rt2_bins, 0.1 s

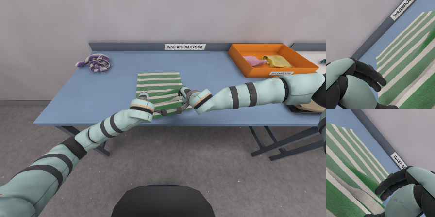R 572 -96 858, 30 6 -95, 93 19 30, 35, tips 12 16 104, 18 63 105, 3 63 105. L 536 84 860, 29 5 -95, -94 -19 -30, 35, tips 13 -16 105, 18 -64 106, 4 -64 105. Base. Head 0 40. Camera 190 0 1280, 60 0 -80, 0 -100 0

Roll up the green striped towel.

0 123 126 127 129 125 131 144 128 128 128 128 128 128 128 128 128 121 127 127 128 124 130 143 128 128 128 128 128 128 128 128 128 128 128 128 128 128
